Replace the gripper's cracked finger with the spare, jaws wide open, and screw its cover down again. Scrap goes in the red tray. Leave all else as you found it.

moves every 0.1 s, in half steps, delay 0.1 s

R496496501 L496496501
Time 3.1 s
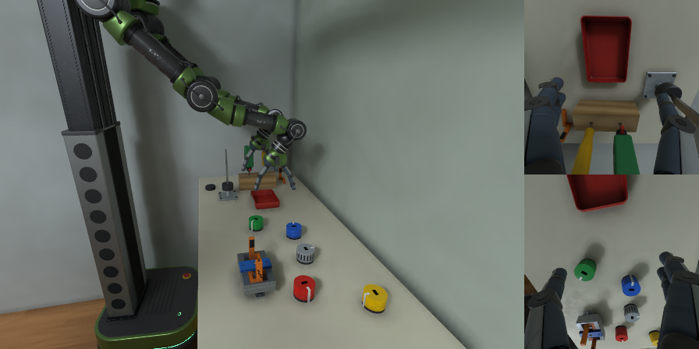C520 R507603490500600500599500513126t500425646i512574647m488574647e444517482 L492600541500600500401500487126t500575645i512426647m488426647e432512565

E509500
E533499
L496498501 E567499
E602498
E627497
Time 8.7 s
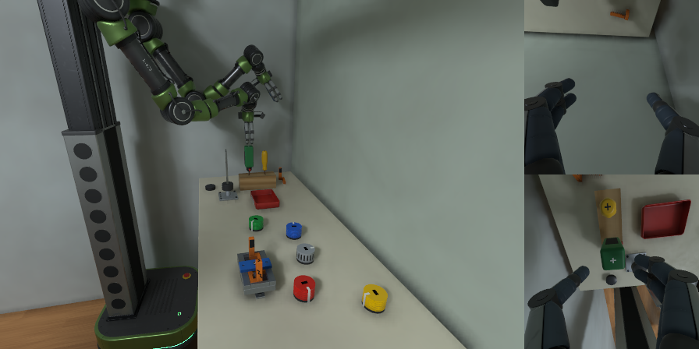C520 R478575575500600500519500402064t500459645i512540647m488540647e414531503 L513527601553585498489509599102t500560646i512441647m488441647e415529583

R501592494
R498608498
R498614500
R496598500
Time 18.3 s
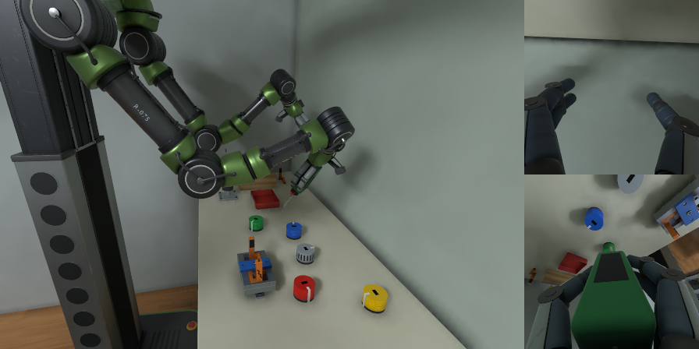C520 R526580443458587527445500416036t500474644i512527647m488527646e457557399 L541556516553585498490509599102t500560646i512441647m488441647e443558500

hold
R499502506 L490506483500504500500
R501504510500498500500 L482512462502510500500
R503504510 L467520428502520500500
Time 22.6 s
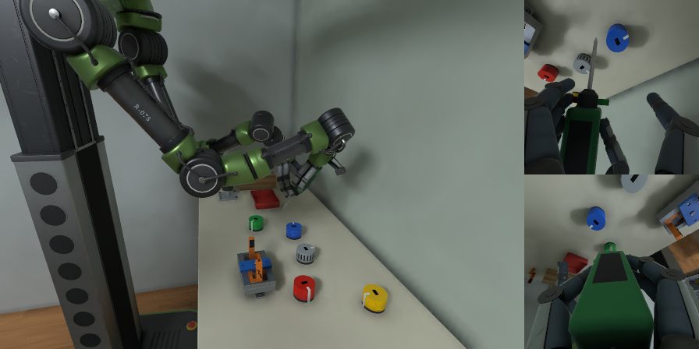C520 R526581445458587527446500416036t500474645i512526646m488526646e458556400 L524589456535591477554500584103t500560646i512441647m488439646e420568488

R490498483499502494500 L470470481m500504501
R482500464495504485500 L463460484m500501500
R464500436491508473500 L463444492
R449500414486512464500 L462436502m500499500
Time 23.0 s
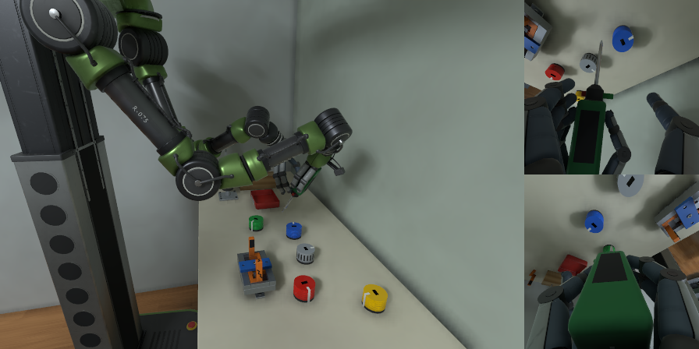C520 R525582442462589526445501417036t500474645i512526646m488526646e456558399 L520584454536591477554500584101t500560646i512441647m488442647e419568487

R428498400482514462500 L467440505
R412494396478514462500 L473452505
R402490399473514467500 L483470504
R395488403471512471500
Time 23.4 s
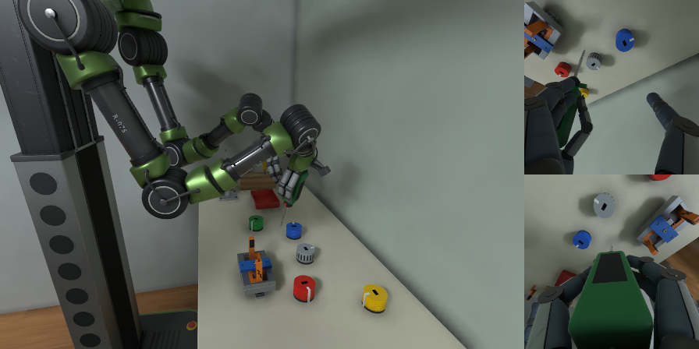C520 R515582426484597519439506421036t500474645i512526646m488526646e439567394 L515575454536591477554500584102t500560646i512441647m488441647e419568486

R391486404470512477500
R391488410472510481500
R404502422477510488500
R420518437481508492500
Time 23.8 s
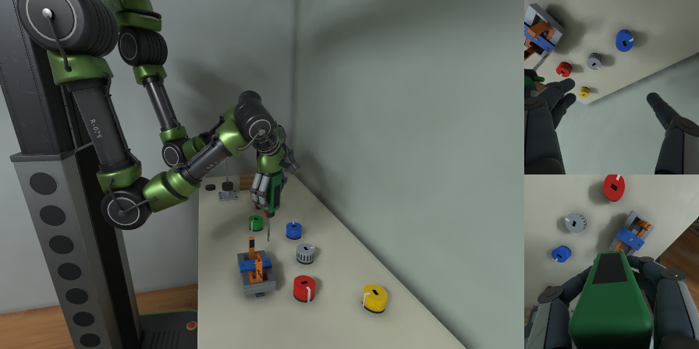C520 R498580410498600505435502424036t500474645i512526646m488526646e418572391 L515574455535591477554500584102t500560646i512441647m488441647e419568486

R448534460
R472540479
R489532493
hold
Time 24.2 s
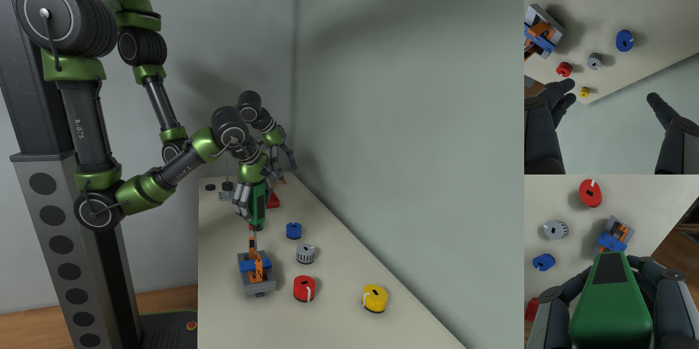C520 R490586403501600498433499426036t500474645i512526646m488526646e403573391 L515574455535591477554500584102t500560646i512441647m488441647e419568486

hold
R498498502
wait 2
R498500500
R500504500
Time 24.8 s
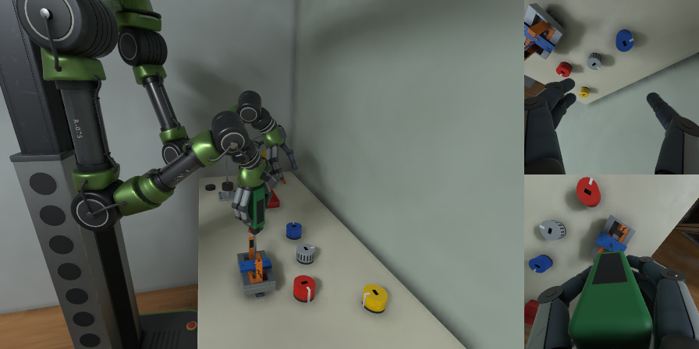C520 R490587403501600498433499426036t500474645i512526646m488526646e402573391 L515574455535591477554500584102t500560646i512441647m488441647e419568486

R500504500502502502500
hold
hold
R498496502500500500500
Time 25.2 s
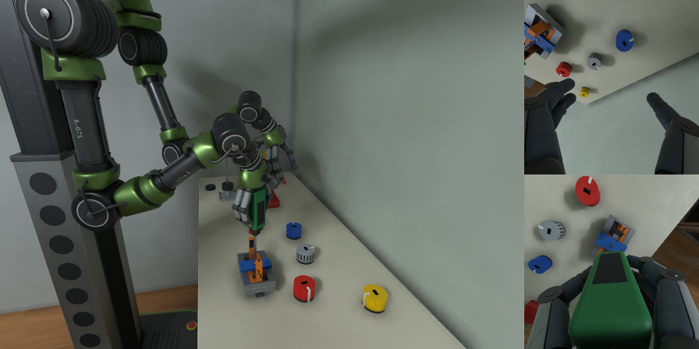C520 R490588403500600499432499427036t500474645i512526646m488526646e402573391 L515574455535591477554500584102t500560646i512441647m488441647e419568486

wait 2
R496498500
hold
R496502500
R498504502
R498506502
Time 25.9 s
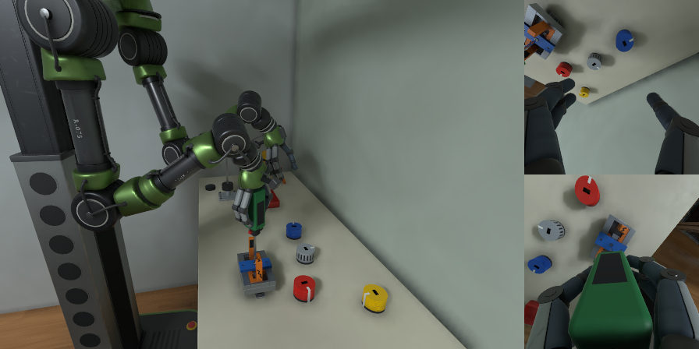C520 R490589402500600499432499427036t500474645i512526646m488526646e401573391 L515574455535591477554500584102t500560646i512441647m488441647e419568486

R498506502
R498504502
hold
hold
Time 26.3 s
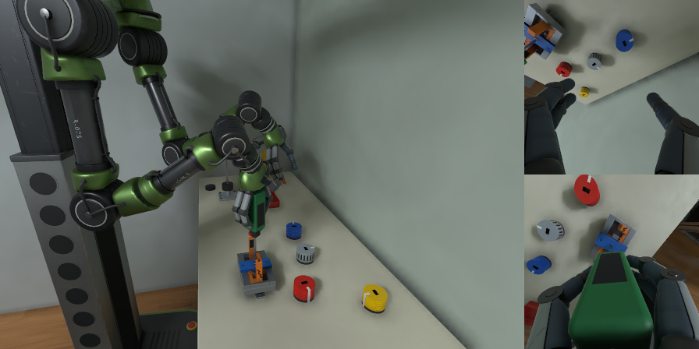C520 R490590403500600499432499427036t500474645i512526646m488526646e401573391 L515574455535591477554500584102t500560646i512441647m488441647e419568486

hold
R498504500
R498506500
R498508500
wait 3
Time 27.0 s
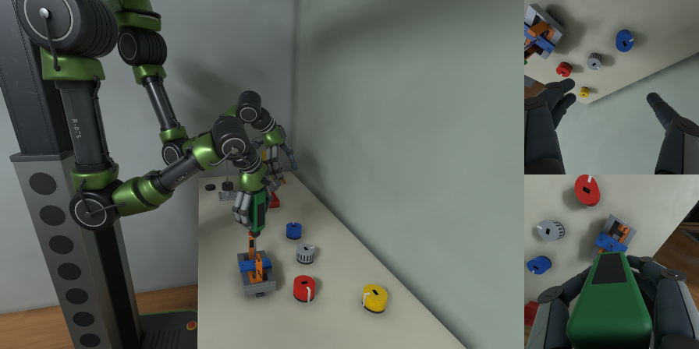C520 R490590403500600499432499427036t500474645i512526646m488526646e401573391 L515574455535591477554500584102t500560646i512441647m488441647e419568486

R498508500
hold
hold
hold
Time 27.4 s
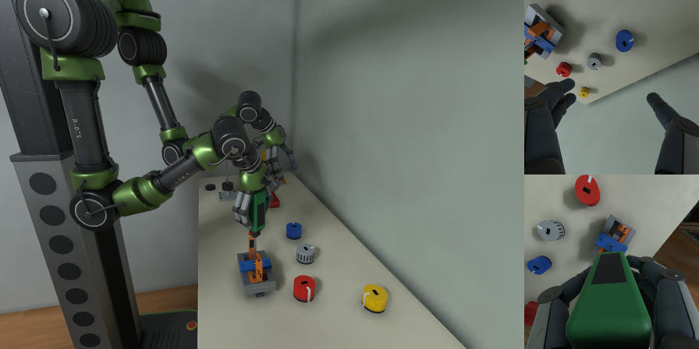C520 R490590403500600499432499427035t500473645i512526646m488526646e401573391 L515574455535591477554500584102t500560646i512441647m488441647e419568486

hold
hold
hold
R496508500
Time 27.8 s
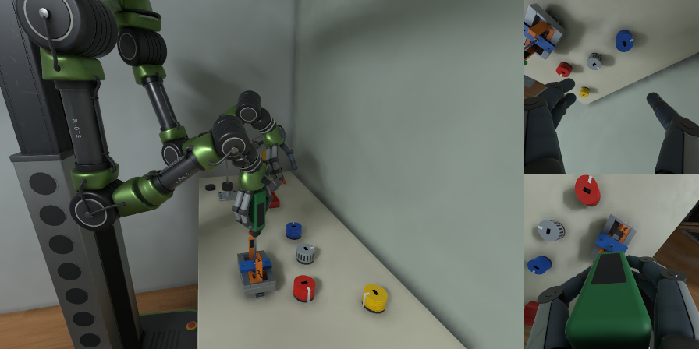C520 R490590403500600499432499427035t500473645i512526646m488526646e401573391 L515574455535591477554500584102t500560646i512441647m488441647e419568486

hold
hold
hold
R498508500
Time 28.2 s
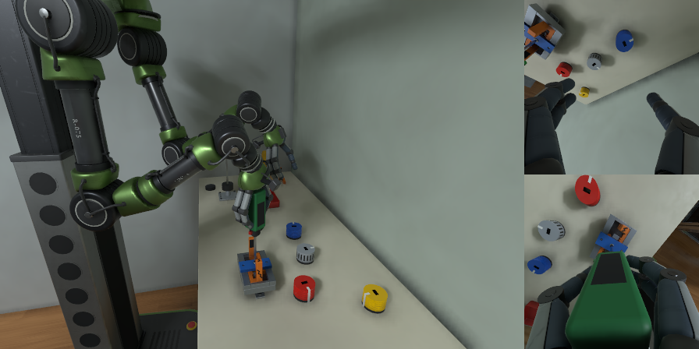C520 R490589403500600499432499427035t500473645i512526646m488526646e401573391 L515574455535591477554500584102t500560646i512441647m488441647e419568486

hold
hold
hold
hold
